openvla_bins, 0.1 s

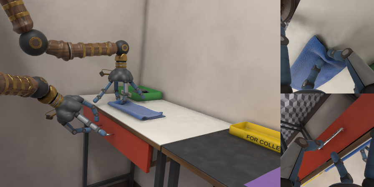R -218 137 966, 59 57 57, 56 -80 21, 34, tips 0 -27 179, 146 0 157, 0 27 179, -146 0 157. L -108 43 1165, -3 99 12, -52 -12 85, 18, tips 0 14 179, 140 0 163, 0 -24 178, -146 0 157. Base. Camera 1096, 8 -98 -19

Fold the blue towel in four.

128 128 128 128 128 128 44 128 128 128 128 128 128 128 128 128 128 128 128 128 128 128 128 128 128 20 128 126 128 128 128 128 128 128 128 128 128 128 128 128 128
